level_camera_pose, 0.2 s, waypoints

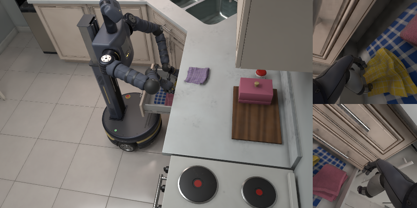R -72 1504 1355, 7 100 -2, 98 -7 -21, 44, tips 15 17 125, 24 76 126, 6 76 125, -10 40 66, -22 40 59. L 26 1715 1663, 7 97 24, -99 5 10, 53, tips 15 -13 124, 23 -81 125, 6 -81 125, -10 -41 66, -21 -39 60. Base. Camera 2196, -9 77 64, 99 11 0
R482876589507600498598493479044t500500500i500500500m500500500r500500500l500500500 L506929666507597524401505510053t500500500i500500500m500500500r500500500l500500500 B500500500

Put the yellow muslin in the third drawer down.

R482876589507600498598493480044 L506930666508597523401505511053
